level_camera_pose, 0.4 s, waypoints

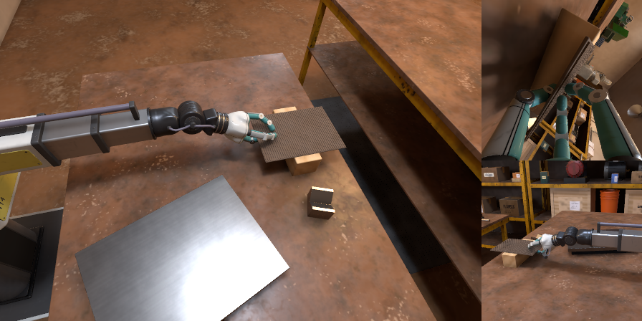R 116 597 514, 92 38 13, 37 -93 5, 12, tips 0 -13 147, 12 7 147, -12 7 147. Camera 677, 4 82 57, 100 -4 0
R529649379592538513537407505012t500500500i500500500m500500500

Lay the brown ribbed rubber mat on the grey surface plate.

R529649379592538513537407505000t500498499i492495499m508495499
